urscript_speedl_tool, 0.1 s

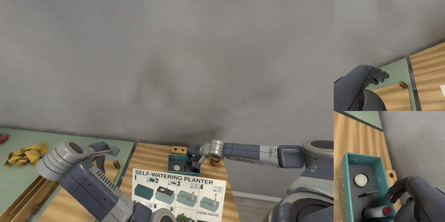R 164 668 405, 14 99 2, -65 7 75, 43, tips 15 18 124, 23 76 125, 5 76 126, -10 40 66, -21 39 59. L -254 467 273, 0 100 0, 21 0 -98, 96, tips 15 12 123, 21 -106 124, 4 -106 125, -13 -107 122, -28 -104 102. Base. Camera 817, 0 60 80, 100 0 0

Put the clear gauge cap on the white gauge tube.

speedl(in_tool([0.000, 0.000, 0.000, 0.00, 0.00, 0.00]), a=5) # right
rq_move(139) # right
set_thumb([0.000, 0.000, 0.000]) # right
set_index([0.000, 0.000, 0.000]) # right
set_middle([0.000, 0.000, 0.000]) # right
set_ring([0.000, 0.000, 0.000]) # right
set_little([0.000, 0.000, 0.000]) # right
speedl(in_tool([0.000, 0.000, 0.000, 0.00, 0.00, 0.00]), a=5) # left
rq_move(0) # left
set_thumb([0.000, 0.000, 0.000]) # left
set_index([0.000, 0.000, 0.000]) # left
set_middle([0.000, 0.000, 0.000]) # left
set_ring([0.000, 0.000, 0.000]) # left
set_little([0.000, 0.000, 0.000]) # left
set_base([0.000, 0.000, 0.00])
